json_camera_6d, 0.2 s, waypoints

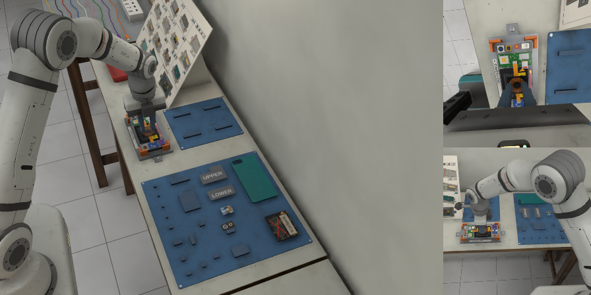R -219 -60 1352, -2 71 71, 93 -25 28, 20. Camera 965, 2 -70 -71
{"arm": {"position": [-0.219, -0.060, 1.352], "rotation": [-0.376, -0.661, 0.649, 0.926, -0.249, 0.282], "gripper": 0.020}}

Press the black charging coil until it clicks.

{"arm": {"position": [-0.220, -0.054, 1.358], "rotation": [-0.369, -0.663, 0.651, 0.929, -0.243, 0.278], "gripper": 0.020}}
